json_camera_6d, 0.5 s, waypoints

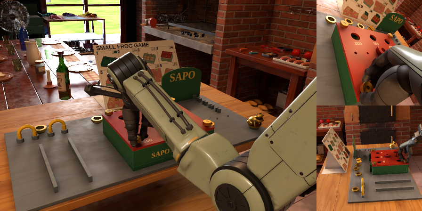R -63 91 816, -4 92 40, 26 -37 89, 19, tips 20 37 149, 31 75 150, 8 75 150, -13 52 67. Base. Camera 522, 3 -92 -39
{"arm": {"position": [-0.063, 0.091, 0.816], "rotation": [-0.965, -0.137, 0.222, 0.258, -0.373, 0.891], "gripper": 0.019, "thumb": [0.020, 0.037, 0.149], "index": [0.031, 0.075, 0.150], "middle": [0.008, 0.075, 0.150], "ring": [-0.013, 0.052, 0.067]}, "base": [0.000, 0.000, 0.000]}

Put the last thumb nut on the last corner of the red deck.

{"arm": {"position": [-0.063, 0.091, 0.816], "rotation": [-0.527, -0.353, 0.774, 0.850, -0.185, 0.494], "gripper": 0.005, "thumb": [0.020, 0.050, 0.145], "index": [0.030, 0.069, 0.148], "middle": [0.008, 0.069, 0.148], "ring": [-0.013, 0.051, 0.068]}, "base": [0.000, 0.000, -0.001]}
